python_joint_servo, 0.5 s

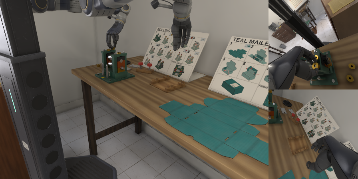R joints 106 99 -90 115 108 -50 -16, 375 -374 247, 0 0 -100, 94 35 0, 44, tips 15 17 124, 22 76 126, 4 76 126, -13 76 121, -27 78 109. L joints 12 87 -95 53 117 -110 -132, 470 89 178, 0 0 -100, 100 6 0, 18, tips 15 -30 124, 24 -62 125, 6 -63 125, -10 -43 56, -22 -42 51. Torso joints 588. Base. Camera -405 -717 411, 74 54 -41, 59 -81 0
right.servo_j([1.855, 1.731, -1.563, 2.004, 1.883, -0.880, -0.276])
right.gripper.move(0.044)
right.move_thumb(0.015, 0.017, 0.124)
right.move_index(0.022, 0.076, 0.126)
right.move_middle(0.004, 0.076, 0.126)
right.move_ring(-0.013, 0.076, 0.121)
right.move_little(-0.027, 0.078, 0.109)
left.servo_j([0.210, 1.522, -1.657, 0.918, 2.049, -1.928, -2.311])
left.gripper.move(0.018)
left.move_thumb(0.015, -0.030, 0.124)
left.move_index(0.024, -0.062, 0.125)
left.move_middle(0.006, -0.063, 0.125)
left.move_ring(-0.010, -0.043, 0.056)
left.move_little(-0.022, -0.042, 0.051)
torso.move(0.588)
base.move(0.000, 0.000, 0.000)

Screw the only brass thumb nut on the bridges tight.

right.servo_j([1.855, 1.729, -1.566, 2.005, 1.879, -0.877, -0.276])
right.move_index(0.021, 0.077, 0.126)
left.servo_j([0.233, 1.468, -1.535, 0.933, 1.966, -1.960, -2.224])
left.gripper.move(0.020)
left.move_thumb(0.015, -0.028, 0.124)
left.move_index(0.024, -0.064, 0.125)
left.move_middle(0.006, -0.064, 0.125)
left.move_ring(-0.010, -0.043, 0.055)
left.move_little(-0.021, -0.041, 0.052)
torso.move(0.589)
